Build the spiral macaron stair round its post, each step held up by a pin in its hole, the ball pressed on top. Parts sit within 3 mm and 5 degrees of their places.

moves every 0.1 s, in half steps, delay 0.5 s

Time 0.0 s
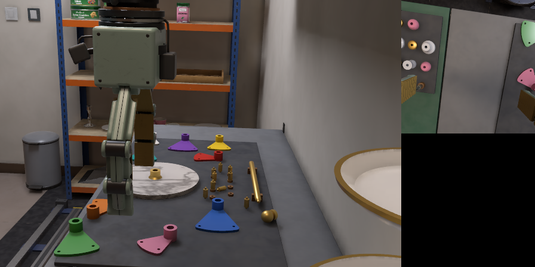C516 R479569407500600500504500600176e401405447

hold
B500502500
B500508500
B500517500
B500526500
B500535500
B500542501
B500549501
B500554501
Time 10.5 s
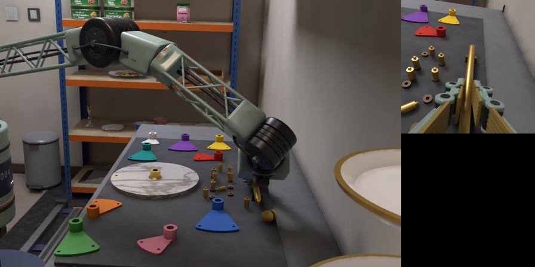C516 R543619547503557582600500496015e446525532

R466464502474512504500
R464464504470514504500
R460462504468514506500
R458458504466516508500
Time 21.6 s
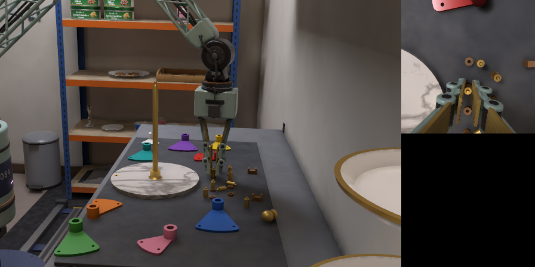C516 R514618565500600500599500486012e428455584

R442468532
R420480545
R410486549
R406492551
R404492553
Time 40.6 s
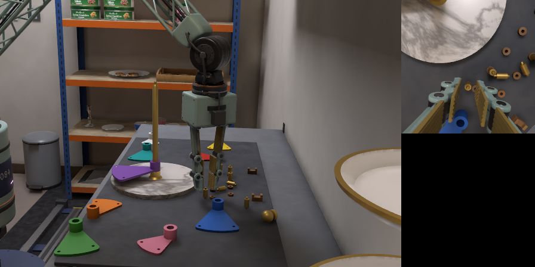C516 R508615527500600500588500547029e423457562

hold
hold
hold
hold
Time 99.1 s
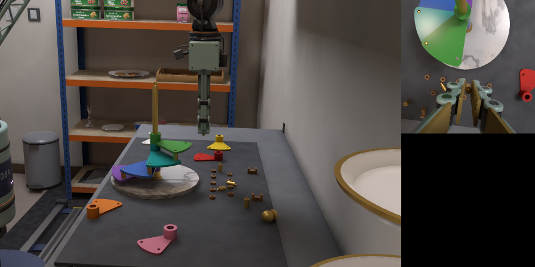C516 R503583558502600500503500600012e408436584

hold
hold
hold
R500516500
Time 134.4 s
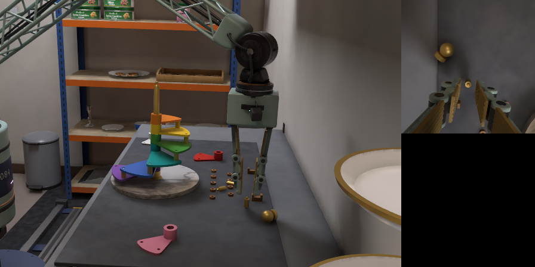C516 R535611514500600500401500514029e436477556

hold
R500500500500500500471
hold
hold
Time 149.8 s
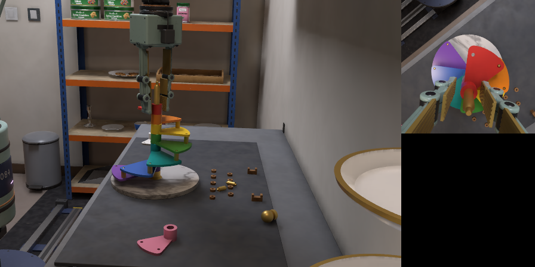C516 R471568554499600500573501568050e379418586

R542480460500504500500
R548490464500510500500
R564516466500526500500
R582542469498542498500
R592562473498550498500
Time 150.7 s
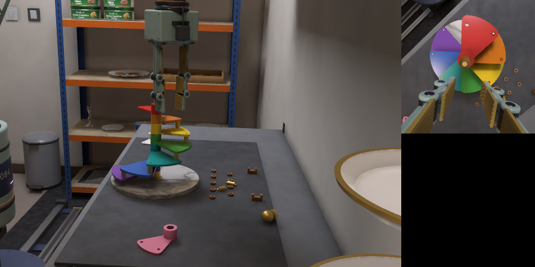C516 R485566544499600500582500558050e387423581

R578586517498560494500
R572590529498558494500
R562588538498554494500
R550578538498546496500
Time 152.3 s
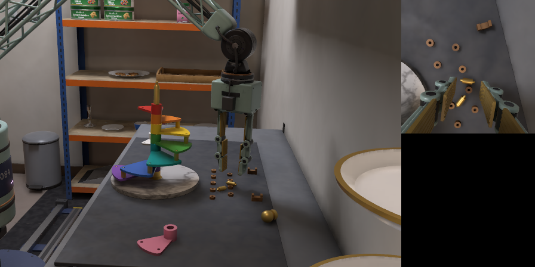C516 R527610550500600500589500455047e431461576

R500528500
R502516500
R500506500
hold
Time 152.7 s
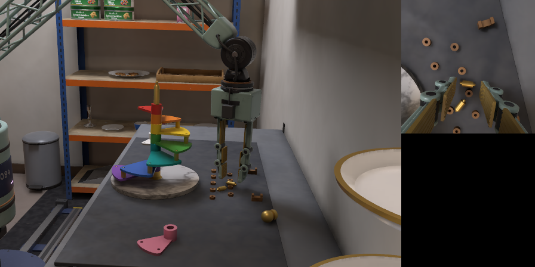C516 R527616550500600500589500455047e433464576

R500500500500500500460
R500498500500500500460
R500500500500500500460
R500500500500500500460
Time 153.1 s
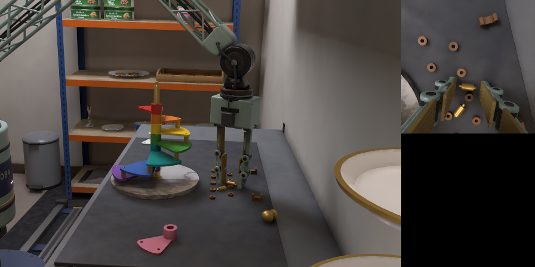C516 R527621550500600500589500455047e435466575

hold
hold
hold
hold
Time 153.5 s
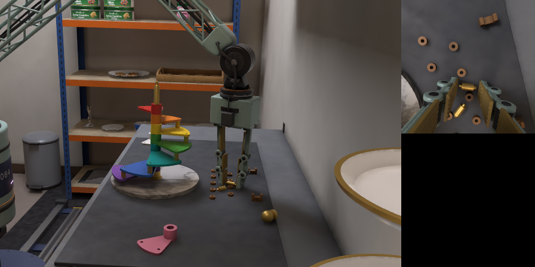C516 R527620550500600500589500455034e435466575

R500480500
R500458500
R500442498500504500500
R500448490500510500500
R498468476500526502500
R498488462500542502500
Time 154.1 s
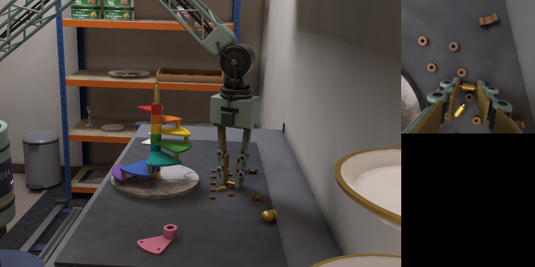C516 R527620550500600500589500455032e435466575

R500502452502554500500
R498502448500556500500
R498502446500556498500
R498502446498558500500
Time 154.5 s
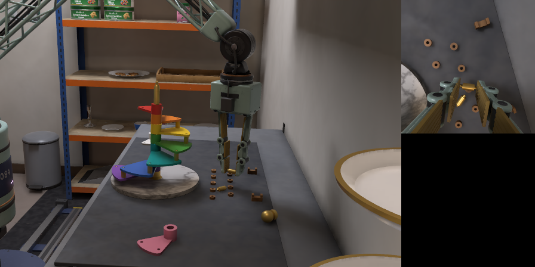C516 R527609549501600500587499451032e431461576

R498498448498558500500
R498500448498558500500
R498500450498556500500
R500502452498552500500
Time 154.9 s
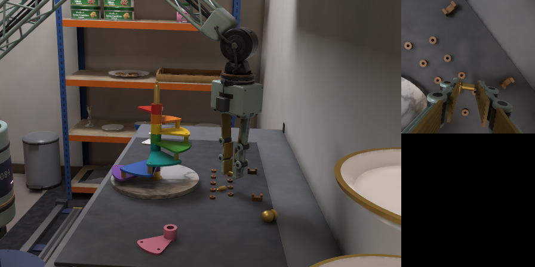C516 R526609539500600501562501422032e431463571

R498506462498540500500
R498514474500528498500
R500520488498514498500
R500528494498506500500
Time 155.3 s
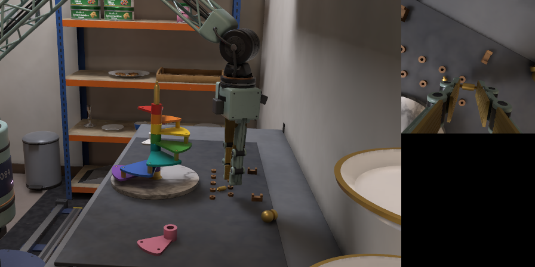C516 R526609528500600500524500403032e431465565

R500532500
R500532500
R500530500
R500528500500500500513
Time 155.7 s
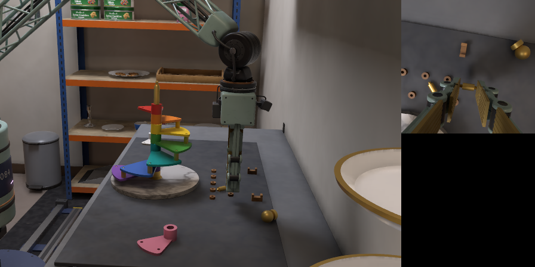C516 R526611521500600501497501400032e431467560

R500518500
hold
hold
hold
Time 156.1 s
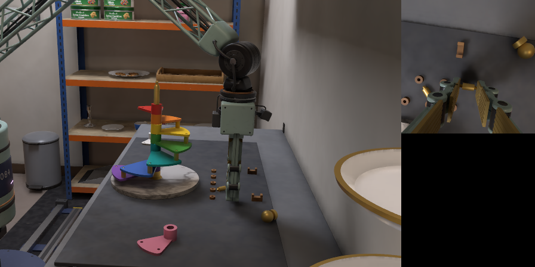C516 R526617521500600500496500400032e433470559

hold
hold
hold
hold
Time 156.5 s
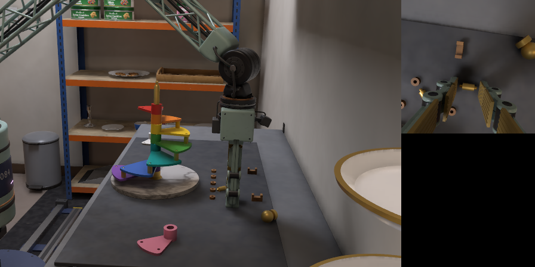C516 R526620521500600500496500400045e434472559

R500478500
R500458500500498500500
R500446502494492500500
R502456504488482500497
R502474508480468504500
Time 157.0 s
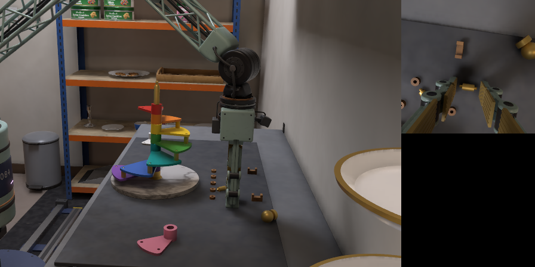C516 R526620521500600500496500400045e434472559

R500490510472458506497
R502502512468452508500
R500502512466450510500
R502500510466452514500
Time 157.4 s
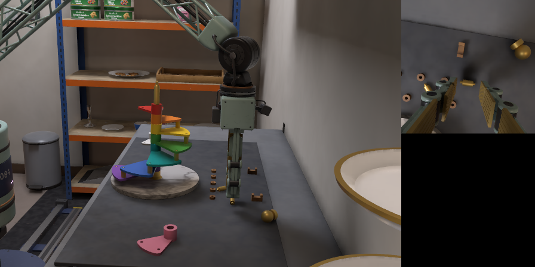C516 R526612521500600497500497400045e432468560

R502502510468452516497
R502502512468452518500
R502502510468452520500
R502502512468454524500
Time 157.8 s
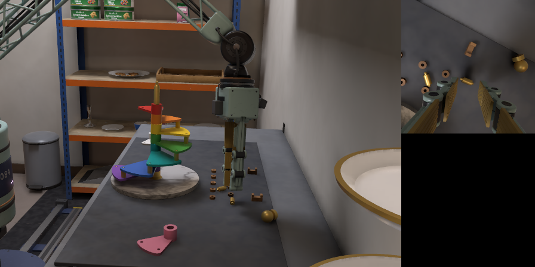C516 R526610523500598479531480407041e431464569

R500502510468454526496
R500502512468456528500
R502502512468460530500
R502502512466462532500
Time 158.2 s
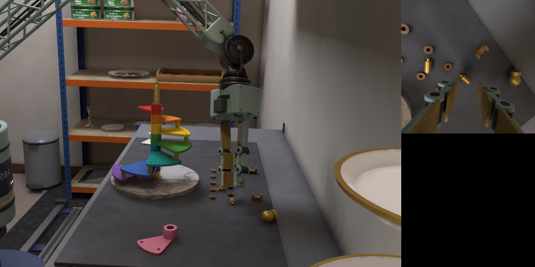C516 R526610525500591459563468429038e433462580

R500502510464466534497
R500502512462470534500
R500504512462476534500
R500504510468484528500
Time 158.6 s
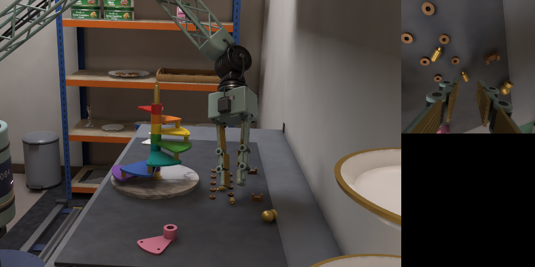C516 R526611527501580440587470461034e437464589

R502500508474492520500
R500500504482496514500
R500502504488498508500
hold
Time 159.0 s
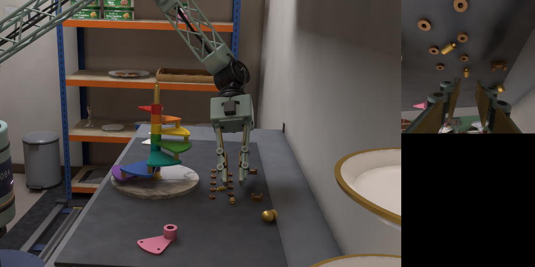C516 R526611529500564423598487489031e443471599

hold
hold
hold
hold
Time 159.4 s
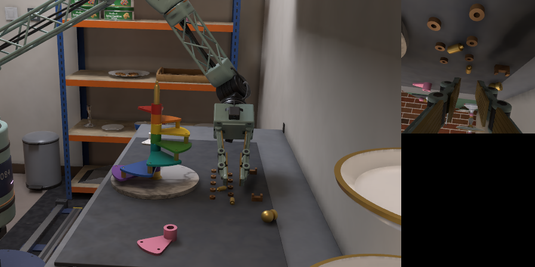C516 R527611531497552414600499497031e449480605

hold
R498514490
R498528482500498500500
R498536478
R498530484500496500500
R500526486
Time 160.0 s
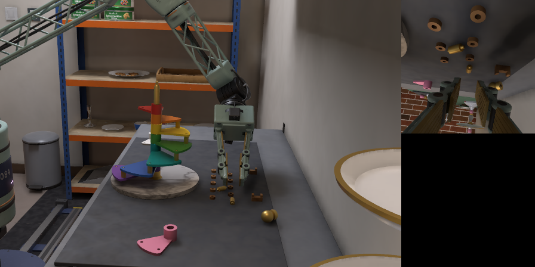C516 R527611531497550414600500497031e449481606

R500522486
R500514490
hold
hold
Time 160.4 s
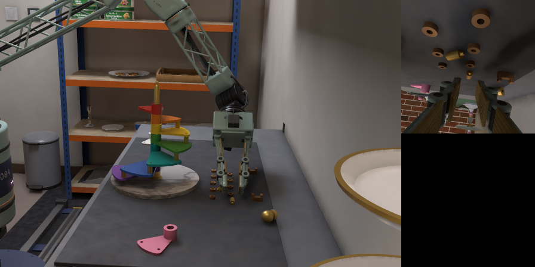C516 R526616528498550413600500497031e451484604

R500500500500500500469
hold
hold
hold
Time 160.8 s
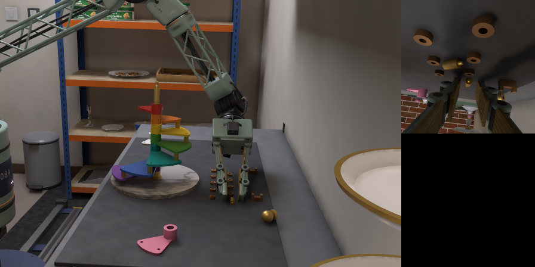C516 R526620525499550413600500499031e452487602

hold
hold
hold
hold
R500478504502498500500
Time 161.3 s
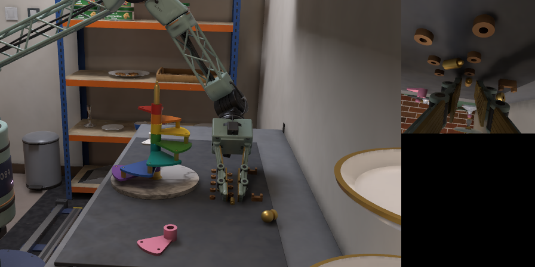C516 R526620525499550413600500499021e452486602

R498454508504496500500
R496436522514486500500
R494438536524476502500
R490438548532468504500
R490442552536464508500
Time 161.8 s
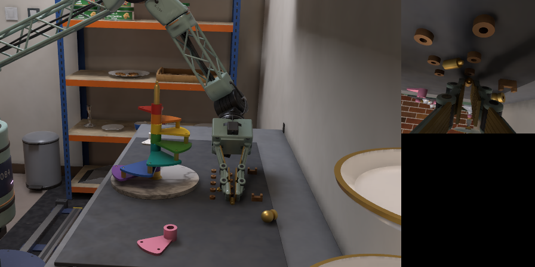C516 R526620525499550413600500499012e452486602

R488444552538464510500
R484448552538464512500
R480448550536464514500
R478454544532466514500
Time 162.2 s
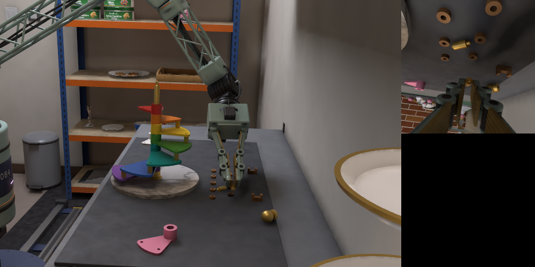C516 R525609530507556417600500509012e443472603

R478460534528470514500
R478466530526474514500
R476466526524476514500
R472468526522474514500
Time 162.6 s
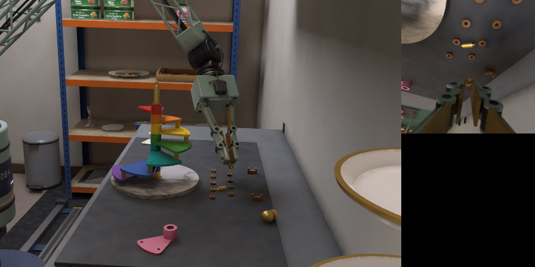C516 R523598540523574436594501534012e424448601

R470470524520474516500
R468470524520474516500
R468468526520474518500
R462464526520472522500
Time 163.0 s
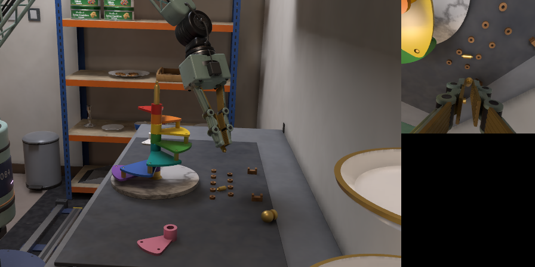C516 R518589548527586457584501554012e410436596

R458462530520470524500
R452458534522466528500
R444450540522458534500
R438444542522454540500
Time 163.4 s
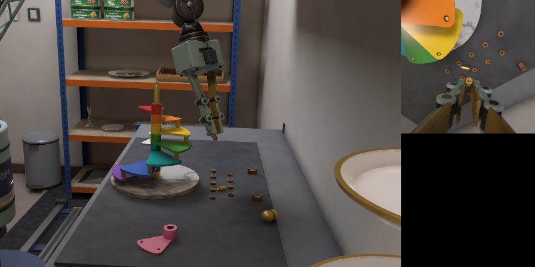C516 R512582554525593473573500569012e401429593

R432444542520454544500
R430452536516454546500
R424460525512452548500
R418472511508452548500
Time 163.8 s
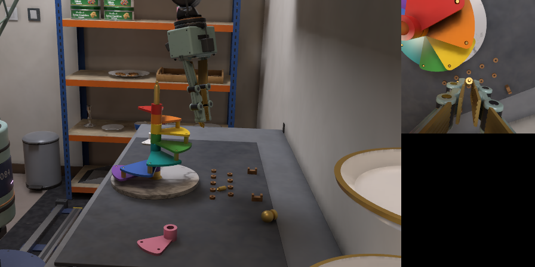C516 R503574560515598489556501583012e395426590

R412484495504454550500
R418494487500458546500
R432504486498466538500
R454512490496478526500
